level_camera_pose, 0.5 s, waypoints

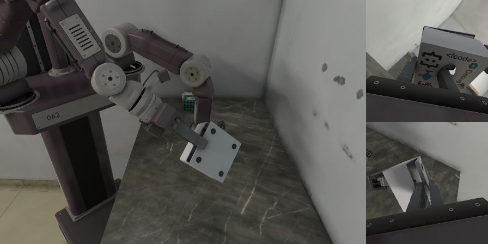R 43 375 479, 76 65 2, 39 -44 -81, 14. L 99 463 513, 12 -33 -94, -83 -55 9, 44. Camera 611, 0 55 84, 100 0 0
R511594370576565502539456419014 L525616378512467406417445509044

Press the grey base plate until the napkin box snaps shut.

R509590368574566506544459420011 L525616378512467406417445509030
